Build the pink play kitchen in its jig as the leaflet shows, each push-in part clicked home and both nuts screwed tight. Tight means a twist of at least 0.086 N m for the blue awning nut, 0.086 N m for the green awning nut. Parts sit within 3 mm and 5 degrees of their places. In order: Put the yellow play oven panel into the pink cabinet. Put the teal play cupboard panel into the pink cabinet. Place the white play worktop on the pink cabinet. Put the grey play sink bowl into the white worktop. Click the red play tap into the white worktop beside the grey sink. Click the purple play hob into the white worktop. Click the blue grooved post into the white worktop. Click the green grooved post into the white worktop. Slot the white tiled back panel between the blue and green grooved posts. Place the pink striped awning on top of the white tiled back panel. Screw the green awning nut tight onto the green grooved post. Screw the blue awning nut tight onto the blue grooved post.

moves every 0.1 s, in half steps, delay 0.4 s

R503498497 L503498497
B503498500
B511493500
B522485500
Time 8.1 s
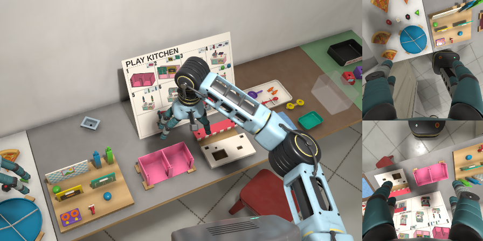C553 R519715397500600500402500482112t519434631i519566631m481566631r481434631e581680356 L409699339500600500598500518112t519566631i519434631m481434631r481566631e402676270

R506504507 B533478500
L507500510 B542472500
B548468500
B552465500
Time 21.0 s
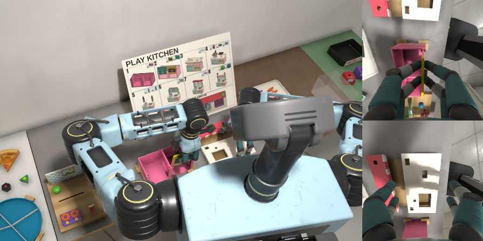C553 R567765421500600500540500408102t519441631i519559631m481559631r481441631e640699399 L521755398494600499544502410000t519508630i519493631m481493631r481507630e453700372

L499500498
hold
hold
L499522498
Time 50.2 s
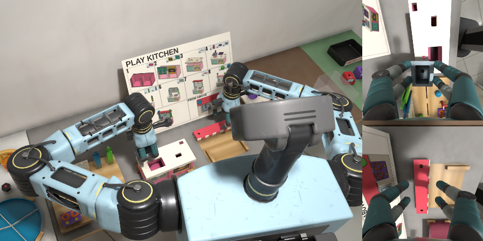C553 R559764446500600500545500410052t519466631i519534631m481534631r481466631e623699405 L493751399508600504538501407040t519528631i519472631m481472631r481528631e431692346

hold
L501502498
hold
hold
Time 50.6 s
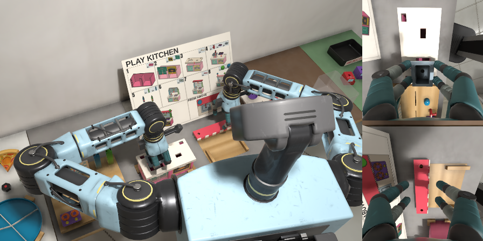C553 R559764446500600500545500410052t519466631i519534631m481534631r481466631e623699405 L500753395509599505544500410040t519528631i519472631m481472631r481528631e433695349

hold
hold
L498500501
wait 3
L501500498
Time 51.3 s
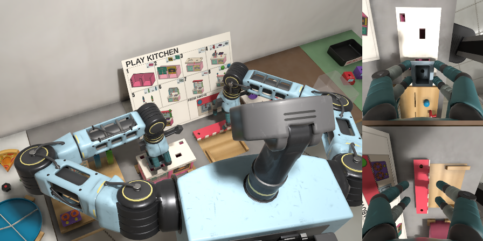C553 R559764446500600500545500410052t519466631i519534631m481534631r481466631e623699405 L501754395510599504544500410040t519528631i519472631m481472631r481528631e433695349

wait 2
L501502498502500499500
L501506498
L503510495503500497500
L503512495
L501512496
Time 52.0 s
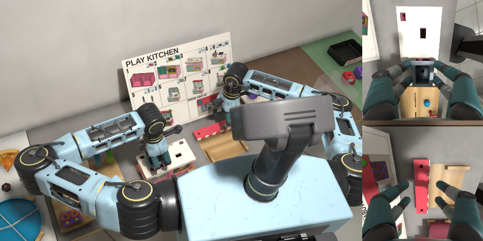C553 R559764446500600500545500410052t519466631i519534631m481534631r481466631e623699405 L500754395510599504544500410040t519528631i519472631m481472631r481528631e433695348

L499510496
L497510497
L499508496
L499510498501500502500
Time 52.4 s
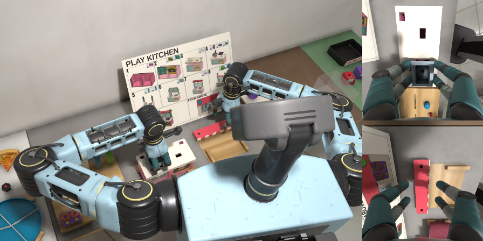C553 R559764446500600500545500410052t519466631i519534631m481534631r481466631e623699405 L500756395511599506544500410040t519528631i519472631m481472631r481528631e432695347

L504508499496500509500
L507510502491500519500
L507506502491500519500
L504504501494500514500
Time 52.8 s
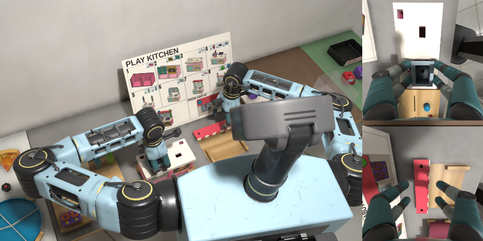C553 R559764446500600500545500410052t519466631i519534631m481534631r481466631e623699405 L500758395511599506544500410040t519528631i519472631m481472631r481528631e432696347

L499498496504500493500
L497496497507500488500
hold
hold
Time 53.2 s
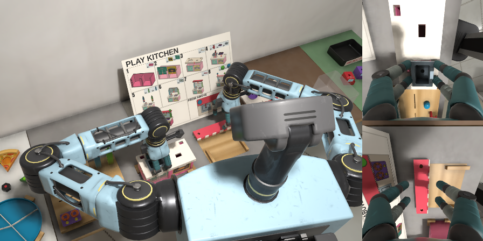C553 R559764446500600500545500410052t519466631i519534631m481534631r481466631e623699405 L500759395504600502544500410040t519528631i519472631m481472631r481528631e435697352

hold
hold
L504502499498500507500
L504504499495500512500t500493499i500512497m500511498r500489498
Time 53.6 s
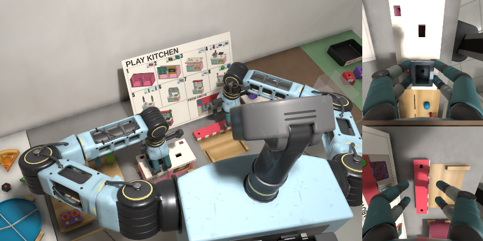C553 R559764446500600500545500410052t519466631i519534631m481534631r481466631e623699405 L500759395507600504544500410040t519528631i519472631m481472631r481528631e434697349

L504504501495500512500t500498499i500504499m500504499r500496499
L504502499496500507500t500501500i500499500m500499500r500501500
Lt500503500i500497500m500497500r500503500
Lt500505500i500495500m500495500r500505500
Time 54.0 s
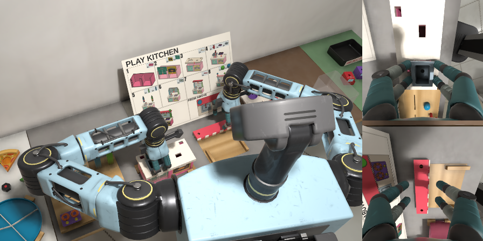C553 R559764446500600500545500410052t519466631i519534631m481534631r481466631e623699405 L500759395507600504544500410040t519528631i519472631m481472631r481528631e434697349

Lt500508500i500492500m500492500r500509500
Li500494500m500491500r500510500
Lm500492500r500509500
Li500499500m500494500r500503500
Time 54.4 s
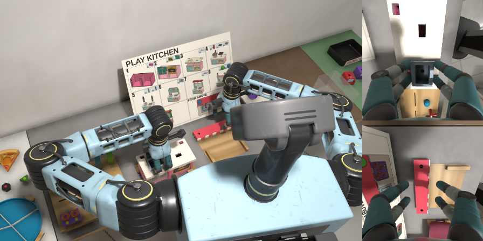C553 R559764446500600500545500410052t519466631i519534631m481534631r481466631e623699405 L501759395501600501544500410044t519529631i519470631m481470631r481529631e436698353

Lr500499500
L500496500
L499484498500504500500m500502500
L494468495500512500500m500503500
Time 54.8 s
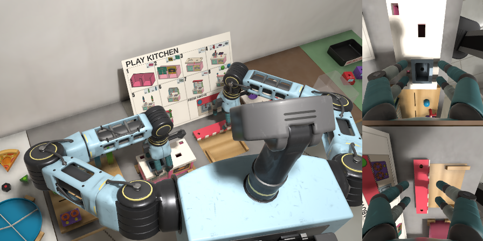C553 R559764446500600500545500410052t519466631i519534631m481534631r481466631e623699405 L501759395501600501544500410057t519537631i519463631m481462631r481538631e436698353

L474458481501532502500m500504500
L447460467501552502500t500494500i500506500m500506500r500494500
L419478450501572502500t500488500i500512500m500512500r500488500
L401498439498586501500t500488500i500512500m500512500r500488500
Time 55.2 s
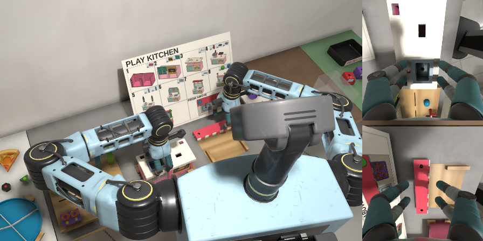C553 R559764446500600500545500410052t519466631i519534631m481534631r481466631e623699405 L501759395502600501544500410058t519537631i519463631m481459631r481538631e436698353

L391514434498594501500t500490500i500510500m500512500r500489500
L388524430499596502500t500496500i500505500m500505500r500495500
L389530432499596502500t500497500i500504500m500504500r500496500
L389532432499596502500t500498500i500504499m500503500r500497500
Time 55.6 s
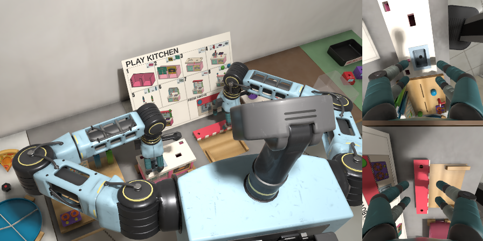C553 R560764446500600500545500410052t519466631i519534631m481534631r481466631e623699405 L494753391501600501520501402048t519532631i519468631m481466631r481533631e431693346

L389532432499596502500t500495499i500509498m500509498r500492498
L391530434501594502500t500499500i500503500m500502500r500498500
L402522441501584502500t500501501i500498501r500501501
L419516450501570502500m500497501r500503501
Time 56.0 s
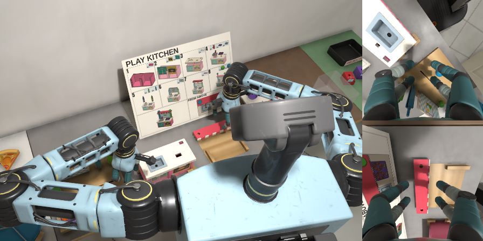C553 R559764446500600500545500410052t519466631i519534631m481534631r481466631e623699405 L475756380501600501467501406030t519523631i519477631m481476631r481524631e425686324

L441508463499550502500
L464504475499532502500e508492469
L483502486501518502500e505498488
L494502495501508502500e501504496
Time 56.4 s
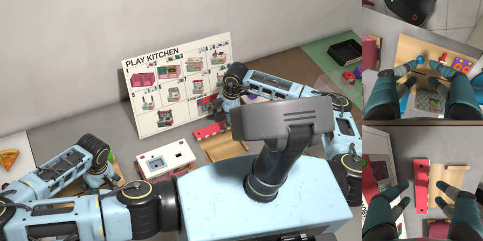C553 R559764446500600500545500410052t519466631i519534631m481534631r481466631e623699405 L457761370501600500424501435023t519521631i519481631m481480630r481520630e426678305

hold
hold
hold
hold
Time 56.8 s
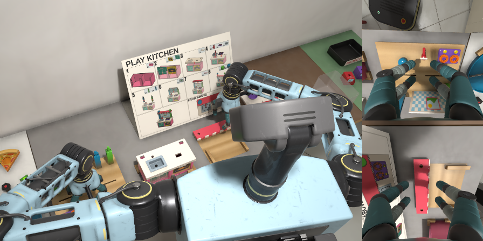C553 R559764446500600500545500410052t519466631i519534631m481534631r481466631e623699405 L449763365501600500411501455028t519522631i519478631m481478631r481522631e427675299

hold
hold
hold
L504498499
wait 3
L501512498
L501526498
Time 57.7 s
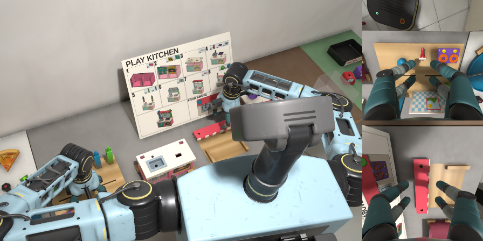C553 R559764446500600500545500410052t519466631i519534631m481534631r481466631e623699405 L449763365500600500410500456028t519522631i519478631m481478631r481522631e427675299

L501544498
L502552499
L501548498
L501534498
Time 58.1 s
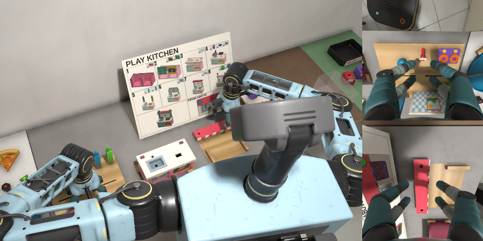C553 R559764446500600500545500410052t519466631i519534631m481534631r481466631e623699405 L449764365500600500410500456028t519522631i519478631m481478631r481522631e427675299

L501518498
hold
hold
Lt500494500i500506500m500505500r500495500
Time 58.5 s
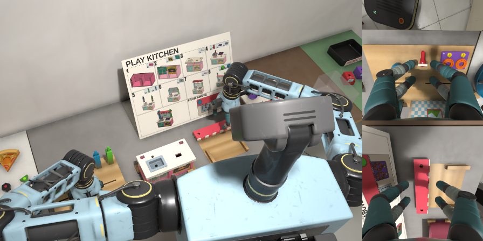C553 R559764446500600500545500410052t519466631i519534631m481534631r481466631e623699405 L449772365500600500410500456028t519522631i519478631m481478631r481522631e426677303

hold
Lt500494500i500506500r500495500
Lt500494500i500506500m500505500r500495500
Lt500494500i500506500m500505500r500495500
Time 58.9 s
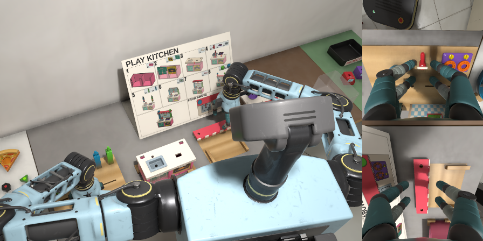C553 R559764446500600500545500410052t519466631i519534631m481534631r481466631e623699405 L449774364500600500410500456027t519522631i519478631m481478631r481522631e426678304

Lt500494500i500506500r500495500
Lt500499499i500501499m500505500r500495500
Lm500505500r500495500
Lt500500499i500501499r500495500
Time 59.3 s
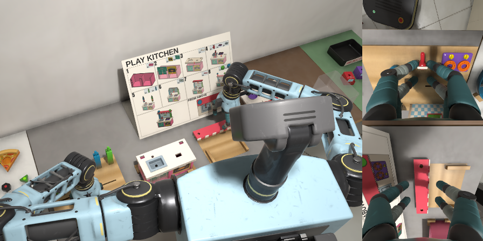C553 R559764446500600500545500410052t519466631i519534631m481534631r481466631e623699405 L449774364500600500410500456012t519514632i519486631m481484631r481516631e426678304

Lm500505500r500495500
Li500501500m500505500r500495500
hold
L502496499t500496499i500507498m500505498r500495498
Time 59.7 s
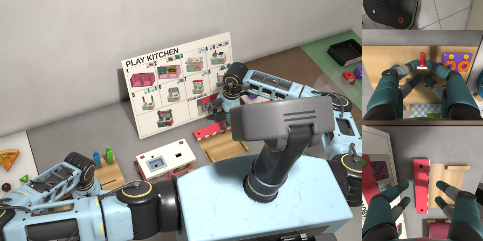C553 R559764446500600500545500410052t519466631i519534631m481534631r481466631e623699405 L449774364500600500410500456011t519513631i519486631m481489631r481510631e426678304

L502488499t500490496i500517493m500514492r500486492
L504476499t500484492i500525487m500522486r500478486
L507454502t500484492i500525487m500522486r500477486
L512436507t500484492i500525486m500522486r500477486
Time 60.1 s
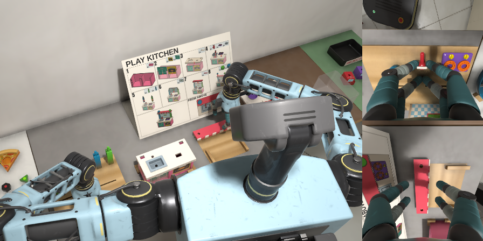C553 R559764446500600500545500410052t519466631i519534631m481534631r481466631e623699405 L449774364500600500410500456011t519513631i519486632m481493631r481507632e426678304

L532422526
L553418545
L575428564
L587440577
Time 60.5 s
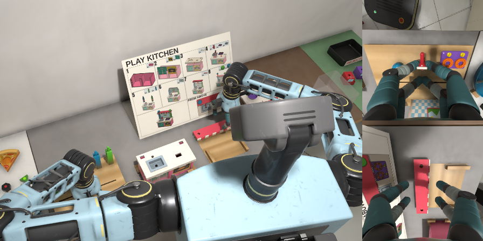C553 R559764446500600500545500410052t519466631i519534631m481534631r481466631e623699405 L450769365500600500410500456007t519511630i519488631m481495630r481505630e426677303

L595456583
L598466586500498500500
L600476588e511544638
L602484587
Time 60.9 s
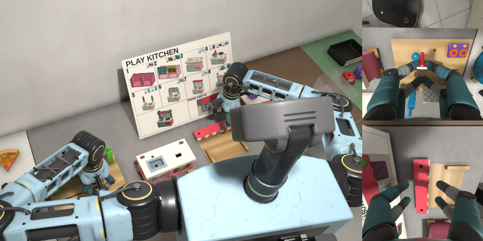C553 R559764446500600500545500410052t519466631i519534631m481534631r481466631e623699405 L458757372500600500410500456007t519511630i519488631m481495630r481505630e426677305

L603490589
L600496586
L589504576
L574510562
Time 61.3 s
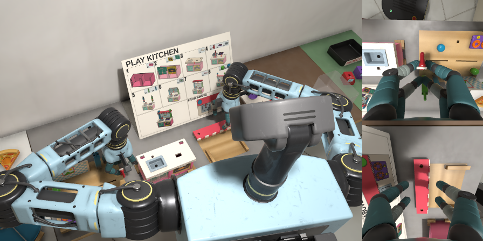C553 R559764446500600500545500410052t519466631i519534631m481534631r481466631e623699405 L473751387500600499411500455007t519511630i519488631m481495630r481505630e425686326

L551512541
L530512525
L513512509
L505510503
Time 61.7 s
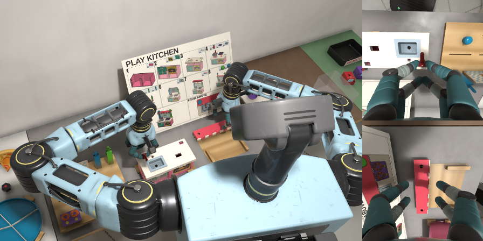C553 R559764446500600500545500410052t519466631i519534631m481534631r481466631e623699405 L489751401499600499411499455006t519511630i519488631m481495630r481505630e432691348

L502508499
hold
L501502498
hold
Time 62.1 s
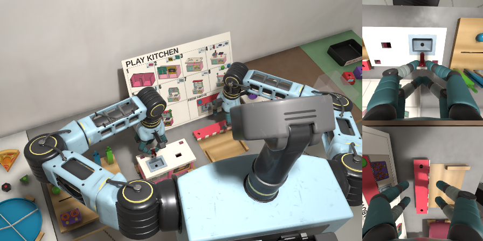C553 R559764446500600500545500410052t519466631i519534631m481534631r481466631e623699405 L494753406500600500411499455006t519511630i519488631m481495630r481505630e437694356

hold
hold
hold
L499500498
hold
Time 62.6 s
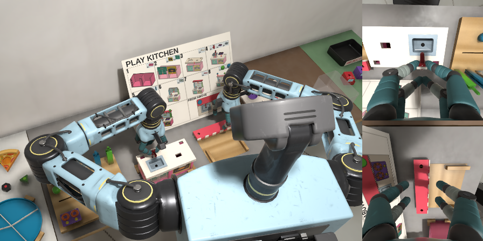C553 R559764446500600500545500410052t519466631i519534631m481534631r481466631e623699405 L494754406500600500411500455006t519511630i519488631m481495630r481505630e437695356

hold
L499502498502500499500
L499506496505500496500
L499510496507500496500
L499510496
L499512496
L499512498
L499512498
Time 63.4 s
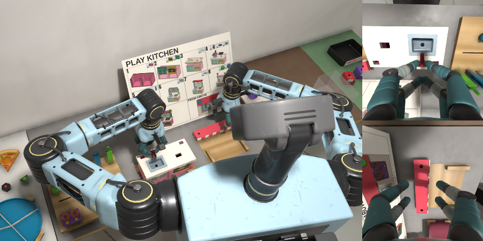C553 R559764446500600500545500410052t519466631i519534631m481534631r481466631e623699405 L494755406500600501411501455006t519511630i519488631m481495630r481505630e436695355

L502512499
L501514498
L499500498t500486494i500526486
L499498498
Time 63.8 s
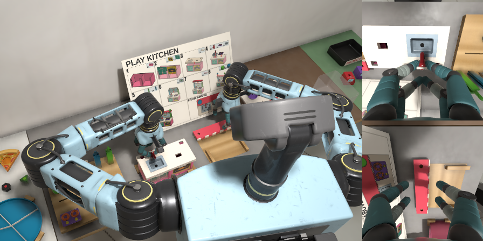C553 R559764446500600500545500410052t519466631i519534631m481534631r481466631e623699405 L494757405502600503411503455006t519511630i519488631m481495630r481505630e436695353

hold
Li500528485
hold
hold
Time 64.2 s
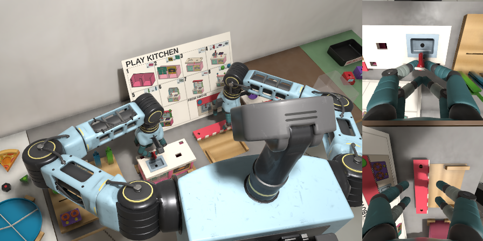C553 R560764446500600500545500410052t519466631i519534631m481534631r481466631e623699405 L494757406502600503411503455006t519509629i519487631m481495630r481505630e436696353

hold
L501498498502498499500
L501496498506498500500
L501494496510500499500
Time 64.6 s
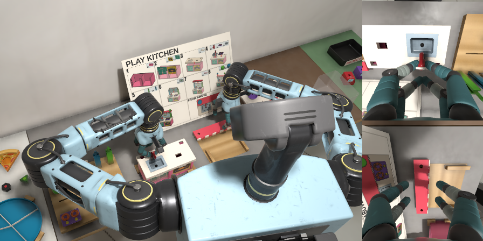C553 R559764446500600500545500410052t519466631i519534631m481534631r481466631e623699405 L494757406502600503411503455007t519510630i519487631m481495630r481505630e436696353

L499492496515500500500
L499494496514500498500
L499500496
L501506498
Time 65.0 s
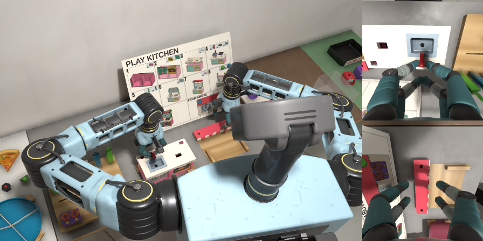C553 R559764446500600500545500410052t519466631i519534631m481534631r481466631e623699405 L494757406502600504411503455007t519511630i519488631m481495630r481505630e435695353

L501510498
L501510498
L501514498
L501516498
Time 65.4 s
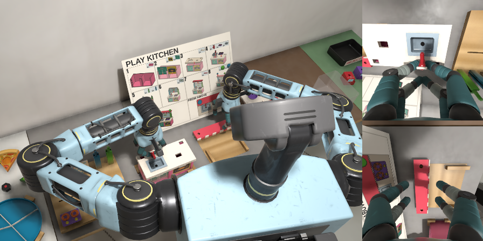C553 R559764446500600500545500410052t519466631i519534631m481534631r481466631e623699405 L493756405503599511411507455007t519511630i519488631m481495630r481505630e434695350

L500498500
hold
L500498500
hold
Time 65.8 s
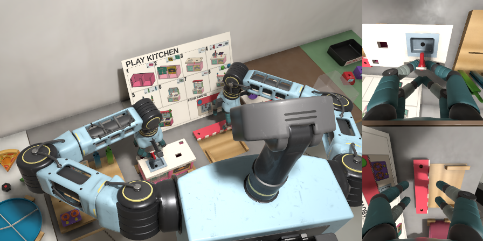C553 R560764446500600500545500410052t519466631i519534631m481534631r481466631e623699405 L493757405503599512411508455006t518511630i519488631m481495630r481505630e434695350

hold
hold
L501496498
L501492498
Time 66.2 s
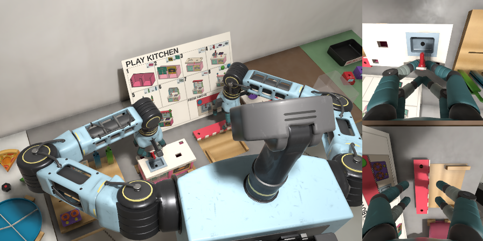C553 R559764446500600500545500410052t519466631i519534631m481534631r481466631e623699405 L493757406503599511411508455006t518511630i519488631m481495630r481505630e434695350

L502492499497500497500
L502494499494498493500
L502498499494498493500
hold
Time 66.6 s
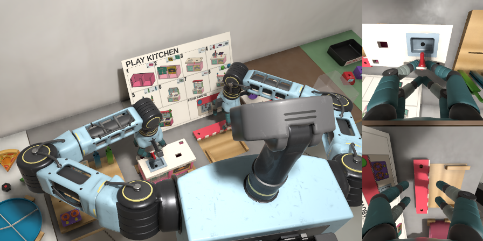C553 R559764446500600500545500410052t519466631i519534631m481534631r481466631e623699405 L494756405503599511411508455007t518511630i519488631m481495630r481505630e434695350

hold
hold
hold
L499500498
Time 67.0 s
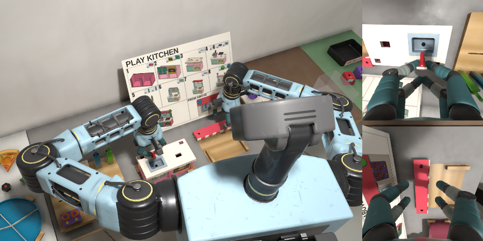C553 R559764446500600500545500410052t519466631i519534631m481534631r481466631e623699405 L494756405505599509412509454007t519511630i519488631m481495630r481505630e434695350

L499502498
L499506498
L501508498
L501510498
L501512498
L501512498
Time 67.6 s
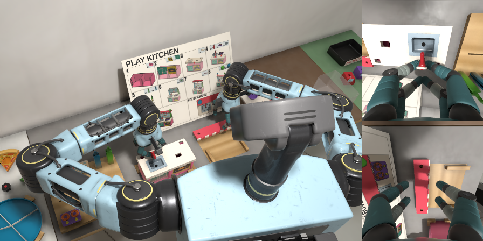C553 R559764446500600500545500410052t519466631i519534631m481534631r481466631e623699405 L494756405506599508412509454007t519511630i519488631m481495630r481505630e434695350

L502512499
L501510498
hold
L499506498
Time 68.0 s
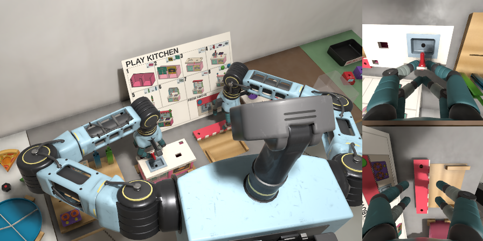C553 R559764446500600500545500410052t519466631i519534631m481534631r481466631e623699405 L494758405506599508412509454007t519511630i519488631m481495630r481505630e434696350

L500500500
hold
L499500498
hold
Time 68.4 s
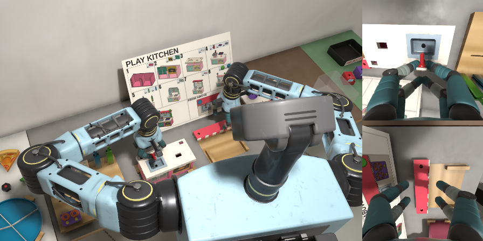C553 R560764446500600500545500410052t519466631i519534631m481534631r481466631e623699405 L494759405506599508412509454006t518511630i519488631m481495630r481505630e434696350

hold
L501500498
L499500498500500500500t500491497i500518491m500515492r500485492
Lt500498499i500505498m500504498r500496498
Lt500501500i500498500m500498500r500502500
Lt500504500i500497500m500497500r500504500
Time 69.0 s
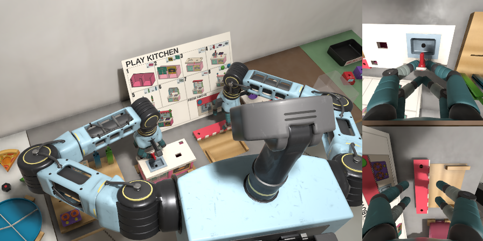C553 R559764446500600500545500410052t519466631i519534631m481534631r481466631e623699405 L494758406506599508412509454007t519511630i519488631m481494630r481505630e434696350

Lt500507500i500494500m500491500r500509500
L501500498t500513500i500490499m500487500r500514500
Lt500507501i500492500m500488501
Lt500504501i500496500
L501494498r500504500
L501478498i500501500m500498500
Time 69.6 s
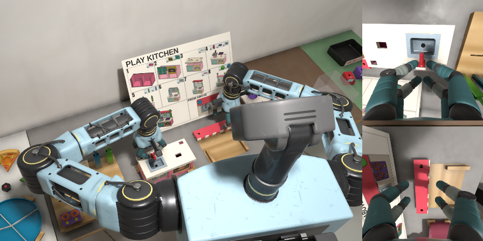C553 R559764446500600500545500410052t519466631i519534631m481534631r481466631e623699405 L493759406506599508412509454017t519516630i519483631m481489630r481511631e434696350

L496456495500496500500
L488432487500482500500
L471426471498464501500t500508500i500492500m500491500r500509500
L443444448496446501500t500513500i500487500m500486500r500513500
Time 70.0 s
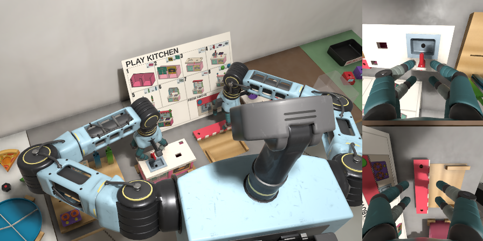C553 R559764446500600500545500410052t519466631i519534631m481534631r481466631e623699405 L494758405506599508412509454029t518522631i519477631m481479631r481521631e434696350

L420472425494436502500m500488500r500512500
L406506413494430502500
L403526407494428502500
L403542409494426502500
